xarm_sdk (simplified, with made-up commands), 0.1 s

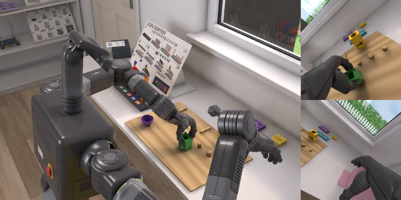R 418 -396 274, 0 0 -100, 100 0 0, 96, tips 15 -12 123, 21 106 124, 4 106 125, -13 107 122, -28 104 102. L 489 7 57, 0 0 -100, -100 -9 0, 33, tips 15 -21 125, 24 -69 126, 6 -69 125, -10 -40 66, -22 -39 60. Base. Camera -201 -881 985, 43 72 -55, 85 -53 -3
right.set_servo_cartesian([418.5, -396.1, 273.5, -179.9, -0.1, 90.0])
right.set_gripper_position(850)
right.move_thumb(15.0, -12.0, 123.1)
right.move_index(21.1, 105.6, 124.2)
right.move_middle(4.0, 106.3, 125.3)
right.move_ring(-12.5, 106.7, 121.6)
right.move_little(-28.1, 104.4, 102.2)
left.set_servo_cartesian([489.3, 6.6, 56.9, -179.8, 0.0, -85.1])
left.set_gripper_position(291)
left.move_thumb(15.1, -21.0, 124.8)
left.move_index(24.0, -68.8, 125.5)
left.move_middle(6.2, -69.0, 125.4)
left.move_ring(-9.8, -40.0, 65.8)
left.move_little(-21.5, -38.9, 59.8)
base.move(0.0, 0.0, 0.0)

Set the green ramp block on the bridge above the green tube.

right.set_servo_cartesian([418.7, -396.3, 273.3, -179.9, -0.1, 90.0])
left.set_servo_cartesian([488.8, 7.2, 57.8, -179.9, 0.0, -85.1])
left.set_gripper_position(136)
left.move_thumb(18.1, -54.0, 113.8)
left.move_index(22.0, -53.8, 120.5)
left.move_middle(5.2, -55.0, 119.4)
left.move_ring(-9.8, -40.1, 63.0)
left.move_little(-20.7, -38.7, 57.0)
base.move(0.0, -0.1, 0.0)
